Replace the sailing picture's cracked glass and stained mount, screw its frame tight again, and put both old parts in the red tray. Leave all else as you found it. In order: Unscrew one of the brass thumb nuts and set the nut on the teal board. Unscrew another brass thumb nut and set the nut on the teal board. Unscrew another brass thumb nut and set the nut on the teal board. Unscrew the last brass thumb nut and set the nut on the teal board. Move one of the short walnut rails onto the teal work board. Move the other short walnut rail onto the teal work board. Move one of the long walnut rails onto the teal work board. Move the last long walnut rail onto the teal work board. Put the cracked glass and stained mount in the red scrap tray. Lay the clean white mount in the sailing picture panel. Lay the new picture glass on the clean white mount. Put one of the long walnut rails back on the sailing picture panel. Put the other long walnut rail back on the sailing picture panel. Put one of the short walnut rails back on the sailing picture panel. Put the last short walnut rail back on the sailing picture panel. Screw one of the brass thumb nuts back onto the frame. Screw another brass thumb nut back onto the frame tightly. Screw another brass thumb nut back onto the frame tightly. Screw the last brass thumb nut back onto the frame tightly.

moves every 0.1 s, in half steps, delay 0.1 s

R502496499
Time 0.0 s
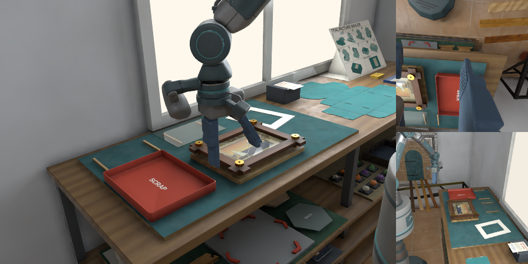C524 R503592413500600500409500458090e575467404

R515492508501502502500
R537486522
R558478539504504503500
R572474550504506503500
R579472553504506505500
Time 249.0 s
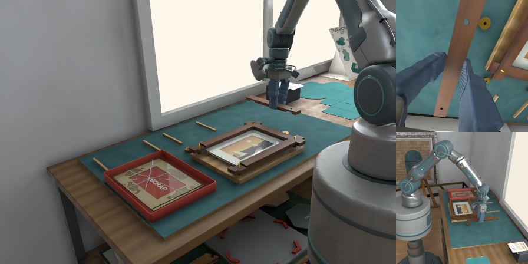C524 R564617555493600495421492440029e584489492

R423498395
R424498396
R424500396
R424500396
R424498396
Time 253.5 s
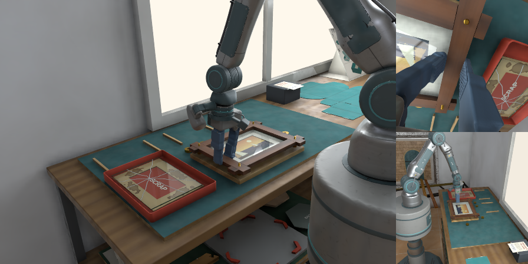C524 R508627478491600499420492440028e549479455

R500496496
hold
R504496494
R506498495
hold
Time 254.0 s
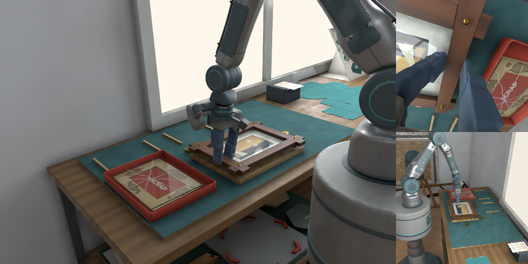C524 R508627478491600499420492440028e549478455

R506498499
R507498501
R505498502
R502500504
R499500503
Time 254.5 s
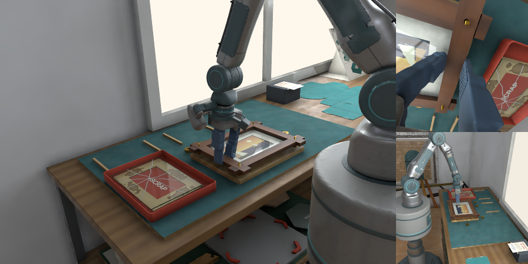C524 R508627478491600499420492440028e549479455

R498500501
R497500499
R498500496
R499500494
R504500494
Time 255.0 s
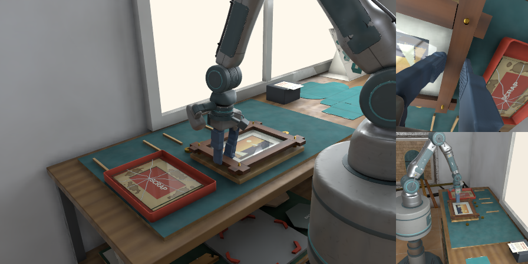C524 R508627478491600499420493440029e549479455

R505500496
R504498498
hold
R504500500
hold
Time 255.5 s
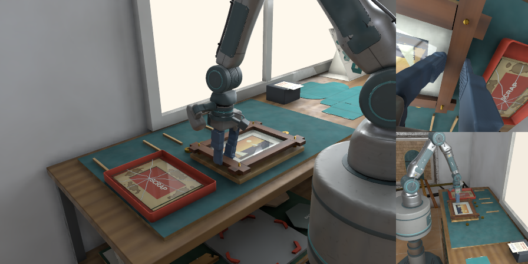C524 R508627478491600499420492440028e549479455

hold
R502502499
hold
R502500499
R504498498
R505496496
R507496497
R507496501
R505496502
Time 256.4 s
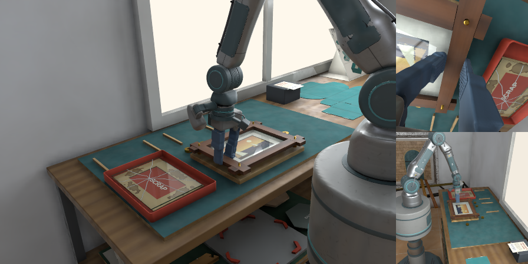C524 R508627478491600499420492440028e549478455

R502498504
R499498503
R496498502
R496498497
R497498495
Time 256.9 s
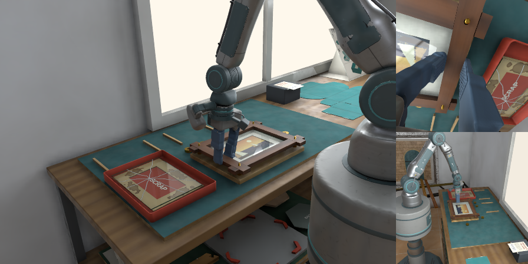C524 R508627478491600499420492440029e549479455

R500498496
R504498494
R506500493
R507500497
R508500498
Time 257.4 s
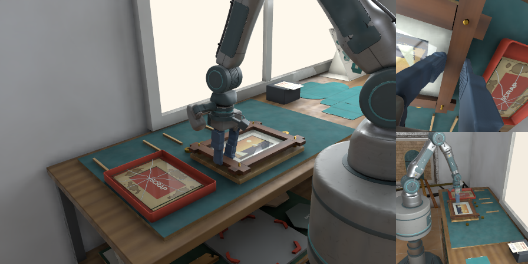C524 R508627478491600499420492440029e549479455

R507500501
R506502504
R504500503
R501498502
R499498498
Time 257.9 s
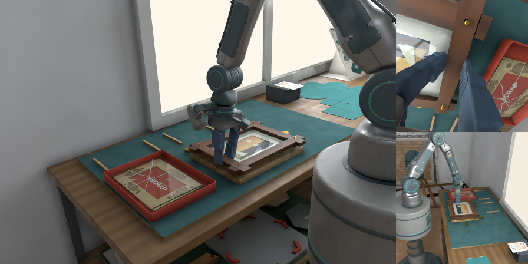C524 R508627478491600499420492440028e549479455

hold
R501500497
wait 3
R502498499500500500510
R502496499500500500508
R501496497
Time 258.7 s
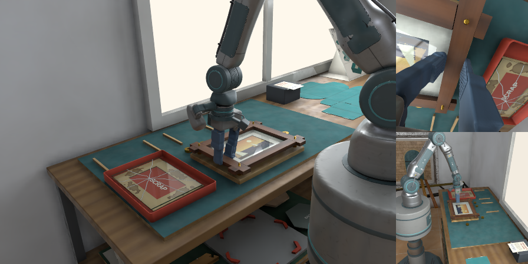C524 R508627478491600499420492440028e549479455

hold
R502498499500500500504
R502496499
R501490497
R501468497
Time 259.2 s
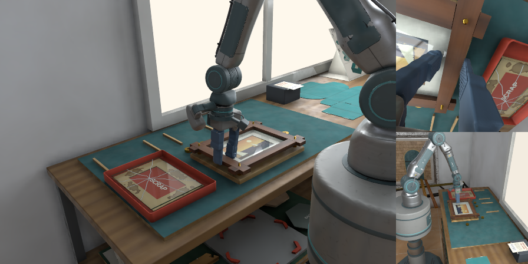C524 R508627478491600499420493440040e549479455

R504446503500500500497
R513444532
R523456562
R531476589499498498500
R536490605
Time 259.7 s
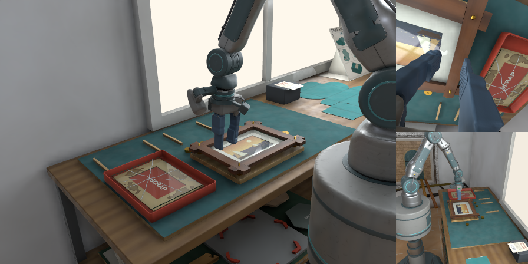C524 R510616484491600499420492440038e557474453

R539498610499500498500
R539498610499500498500
R538498608
R540500607501500497500
R540500607500500496500
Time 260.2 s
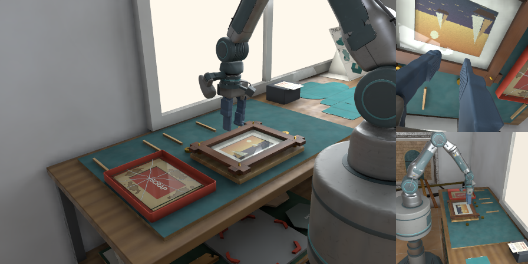C524 R520615517492600497421492440038e562480471

R538498608
R536498609
R536502605501498497500
R531524585
R522544560
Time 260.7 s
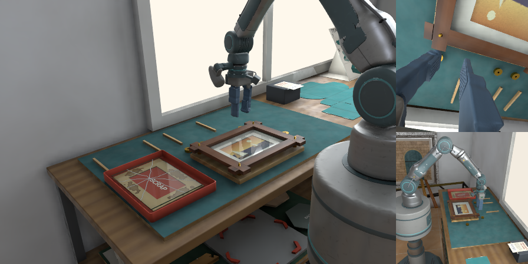C524 R529615543495600496421493439038e565488484

R510554531
R503552507
R500532496
hold
hold
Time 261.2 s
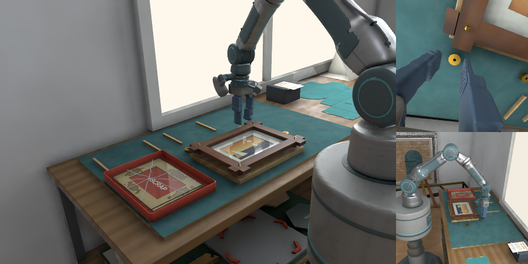C524 R532628552495600496421494439038e564497493

hold
R500498500
hold
R501508497500490500496
R503524496500470500500
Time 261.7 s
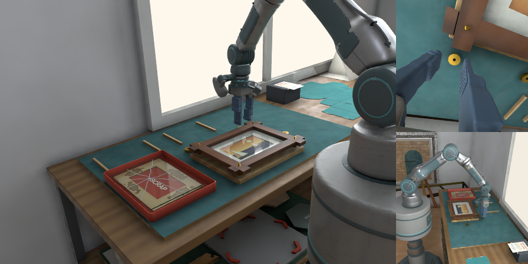C524 R532628552495600497423494437038e564498493

R501534497500468500500
R502532499500482500500
R504522498500496500497
R504508498
R502500499500500500497
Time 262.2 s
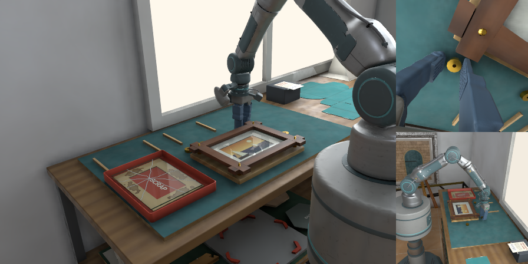C524 R532636552496600496433494426031e563502496

R502498499
R502498499500500500489
R502498499
hold
hold
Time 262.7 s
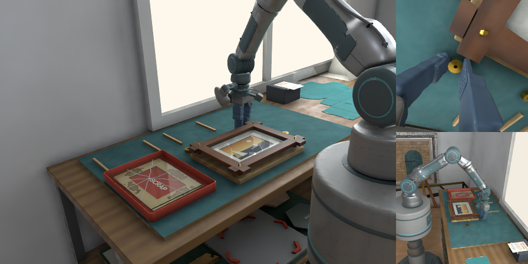C524 R532636552496600495433494426023e563502497

R502498499500500500492
hold
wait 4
R498498496
hold
hold
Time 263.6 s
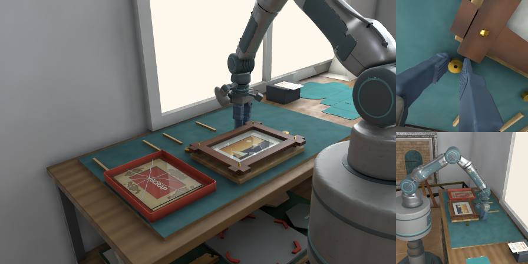C524 R532636552496600495433494426023e563503497

hold
R502484499
R502466499
R501438497
R502418495500496500500
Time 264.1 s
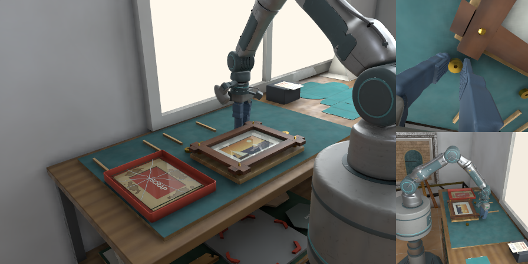C524 R532633552496600496433494426023e563501495

R508420474498478501500
R513440454496458502500
R515476448496452502500
R514506456496458502500
R508514474496476502500
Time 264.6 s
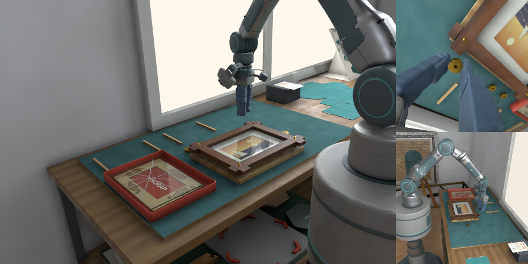C524 R534617544496600494454493411023e567489486

R505504491498492501500
hold
R501496497
hold
hold
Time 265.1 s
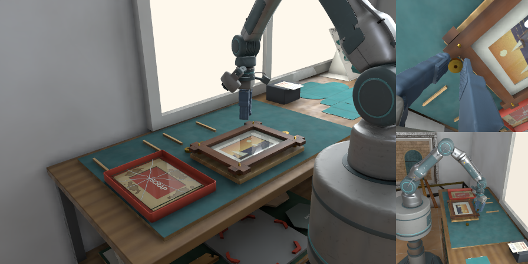C524 R535619541496600492464491407023e567489486

R520502491
R537506485
R537506485
R524506491
R511508495
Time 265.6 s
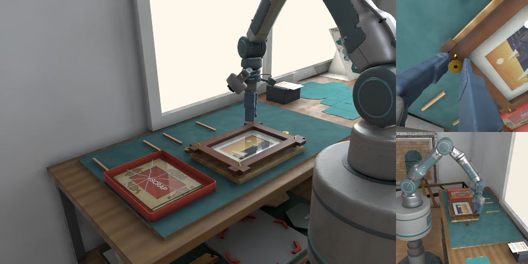C524 R542621539496600492464491407023e570487486

R504508498
R501510497
R501510497
hold
R499500498
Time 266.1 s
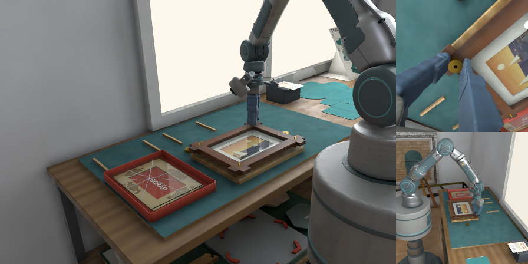C524 R542623539496600492464491407023e570488487

hold
hold
R496500500500548500500
R491500504502598499500
R490500507502618499500
R493500508500618500500
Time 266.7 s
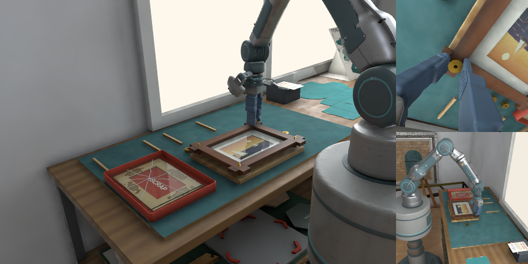C524 R541623539494600494434491425023e570488487

R495500509500618500500
R498500510502618499500
R501500511502620499500
R502500510502620499500
R506500508502618499500
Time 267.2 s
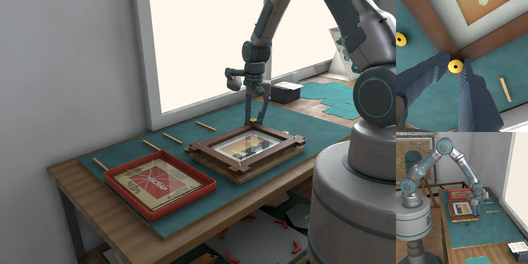C524 R541624543492600502404492526023e570487486

R508500507500618500500
R509500505500620500500
R510500502499620498500
R511500499499618498500
R510500498500618500500
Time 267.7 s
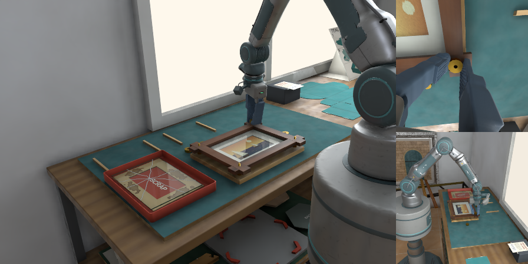C524 R544624545500600507492493599023e569487485

R511500495500620500500
R510500493500612500510
R505498496500570500509
R502498499
R502496499
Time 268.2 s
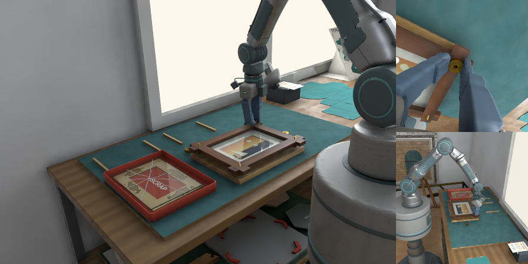C524 R546624544505600504569494572027e569488485

R502494499500492500500
R497496504500452500500
R492498506500406500500
R486498504500386500500
R485498501498382501500
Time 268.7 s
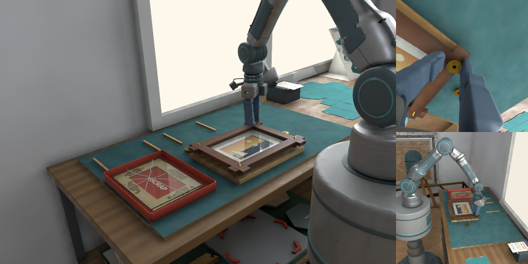C524 R545624545503600505541494591032e569488485

R486498498498382501500
R487498495501382502500
R489498490501382502500
R490496487500382500500
R491496486500382500500
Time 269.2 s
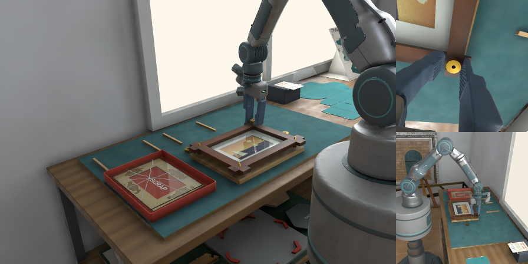C524 R541624544497600505437494577032e569488485

R493498486498382501500
R499498485498382501500
R503498483498382501500
R506498484498382501500
R507498483498382501500
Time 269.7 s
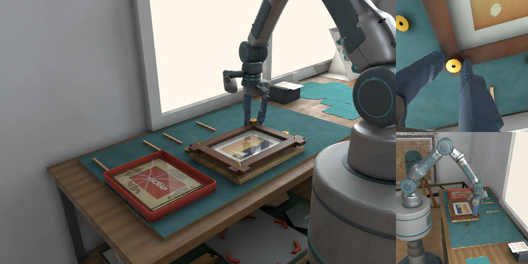C524 R540624541494600499403494478032e569488486

R509498487499382503500
R513498490498382501500
R516498492500382500500
R515498495500382500500
R516498497500384500500
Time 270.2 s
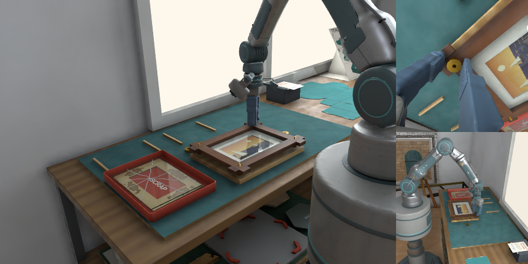C524 R543624538498600494476494403032e569488486

R514498502500384500500
R514498507500382500500
R512498507499382498500
R511498510499382498500
R508498512500382500500
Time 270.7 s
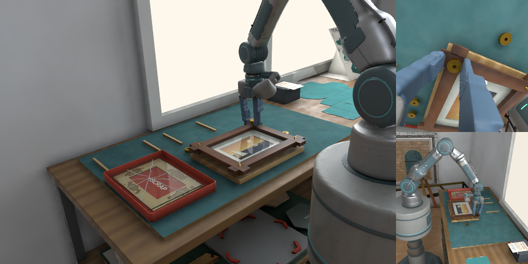C524 R546624539504600496576494435032e569488486

R504498514500382500500
R501498511500392500496
R498498505500432500500
R498498501500476500485
R497498499
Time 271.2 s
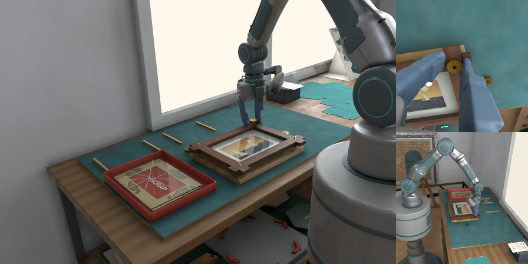C524 R547624543506600501597494525028e569488486

hold
R499498498
hold
R499498498500500500490
hold
hold
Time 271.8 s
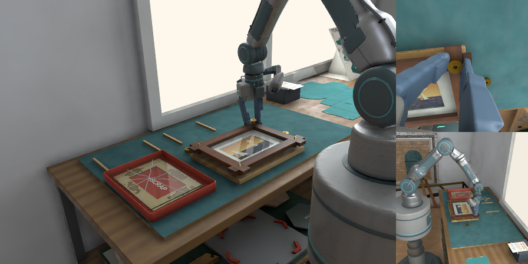C524 R547624543506600501596494526024e569488486

R499498494500550500500
R498498487502598499500
R497498484502616499500
R495498485500618500500
R493498486500620500500
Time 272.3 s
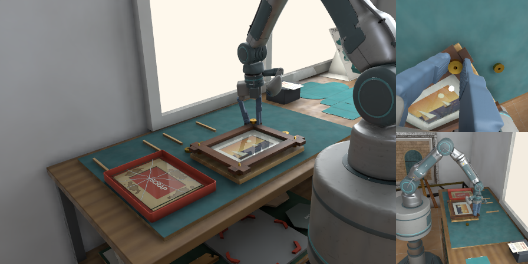C524 R547624541506600498595494470023e569488486

R490498487500620500500
R487498491501618502500
R485498492501618502500
R485498496500618500500
R484498499500618500500
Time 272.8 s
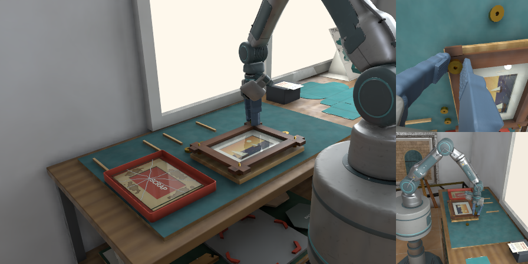C524 R544624539500600494504494400023e569488486

R486498502501620502500
R485498505501620502500
R488498508502618499500
R489498510502618499500
R493498512503618501500
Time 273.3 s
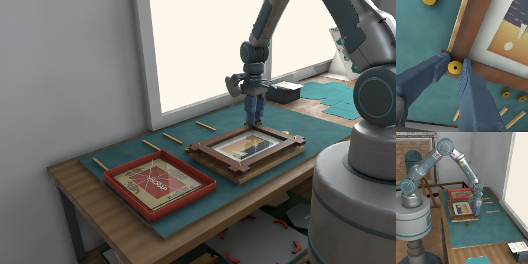C524 R541624540495600496419494442023e569488486

R495498513503618501500
R500498513503620501500
R502498513503620501500
R505498511502618499500
R507498510502618499500
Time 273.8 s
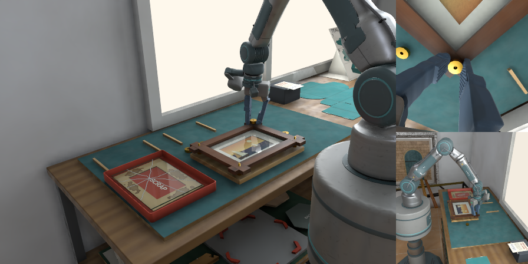C524 R541624543495600503418494557023e569488486

R510498506502618499500
R512498506502620499500
R514498502502620499500
R513498498502618499500
R514498496502618499500
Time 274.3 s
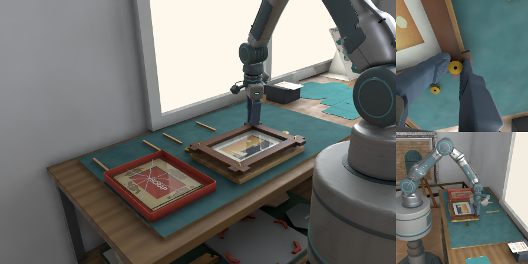C524 R544624545500600505503495600023e569488486

R512498492501610497510
R508498494501568497509
R503498496502524499500
R502498499502504499500
hold
